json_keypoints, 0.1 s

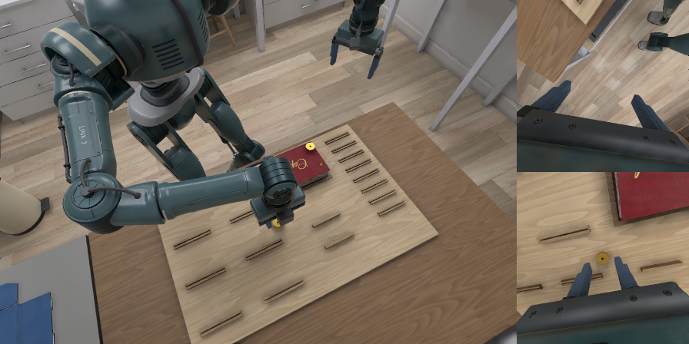R 513 -200 52, -1 -1 -100, 51 86 -1, 42. L 461 300 120, 1 0 -100, -100 4 -1, 110. Base. Camera 648 -397 700, -33 37 -86, 83 56 -8
{"right": {"points": [514.0, -199.5, 172.3, 497.3, -226.9, 52.6, 529.2, -173.9, 52.0]}, "left": {"points": [460.2, 300.5, 240.2, 396.1, 302.6, 119.7, 526.0, 297.9, 120.6]}, "base": [0.0, 0.0, 0.000]}

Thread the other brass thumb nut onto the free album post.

{"right": {"points": [513.9, -199.5, 170.7, 497.4, -227.0, 51.0, 529.1, -173.8, 50.5]}, "left": {"points": [460.1, 300.4, 240.2, 396.0, 302.5, 119.7, 525.9, 297.7, 120.7]}, "base": [0.1, 0.0, 0.000]}
